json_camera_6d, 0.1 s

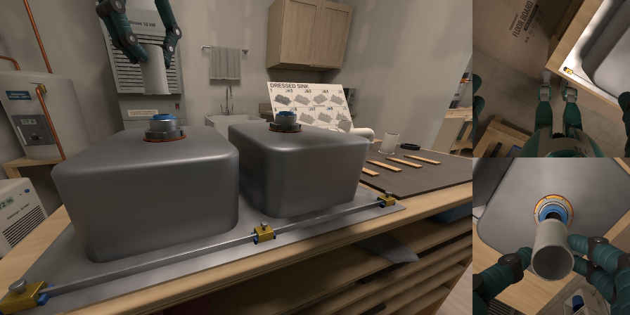R -139 -169 262, 0 94 34, -52 29 -80, 31, tips 0 -25 145, 12 23 147, -12 23 147. L -309 -180 48, 0 94 34, 70 -25 67, 126, tips 0 75 145, 12 -74 147, -12 -74 147. Base. Head -46 20. Camera 196, 0 -94 -34
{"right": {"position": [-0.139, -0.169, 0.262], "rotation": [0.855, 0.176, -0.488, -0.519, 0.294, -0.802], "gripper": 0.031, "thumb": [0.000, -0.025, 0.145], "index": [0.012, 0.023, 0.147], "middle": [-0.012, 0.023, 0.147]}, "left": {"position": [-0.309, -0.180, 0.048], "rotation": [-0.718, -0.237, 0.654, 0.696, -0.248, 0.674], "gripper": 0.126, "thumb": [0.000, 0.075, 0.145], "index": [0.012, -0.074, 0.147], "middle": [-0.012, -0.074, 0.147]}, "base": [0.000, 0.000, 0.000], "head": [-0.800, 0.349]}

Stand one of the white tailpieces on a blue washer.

{"right": {"position": [-0.142, -0.164, 0.263], "rotation": [0.854, 0.181, -0.487, -0.520, 0.292, -0.803], "gripper": 0.016, "thumb": [0.000, -0.019, 0.144], "index": [0.012, 0.019, 0.146], "middle": [-0.012, 0.019, 0.146]}, "left": {"position": [-0.308, -0.180, 0.048], "rotation": [-0.718, -0.237, 0.654, 0.696, -0.249, 0.674], "gripper": 0.126, "thumb": [0.000, 0.075, 0.145], "index": [0.012, -0.074, 0.147], "middle": [-0.012, -0.074, 0.147]}, "base": [0.000, 0.000, 0.000], "head": [-0.800, 0.348]}
